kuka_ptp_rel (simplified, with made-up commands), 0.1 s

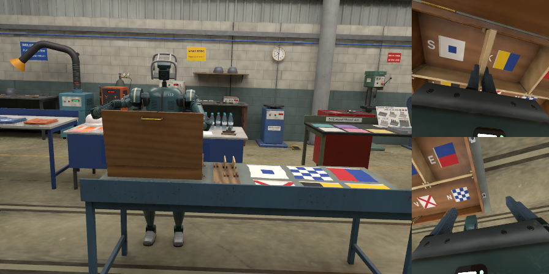R joints 44 61 -38 123 78 -109 50, 367 -289 230, -1 -1 -100, 0 -100 1, 110. L joints 59 23 -65 80 60 -95 48, 518 119 118, 1 -1 -100, -1 -100 1, 8. Torso joints 484. Base. Camera 2500 333 663, -98 0 -20, 0 100 3

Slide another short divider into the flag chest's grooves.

L: PTP_REL {A1 -0.10, A2 -0.07, A3 -0.05, A4 -0.17, A5 -0.10, A6 0.17, A7 -0.08}
L: GRIP(0.2)
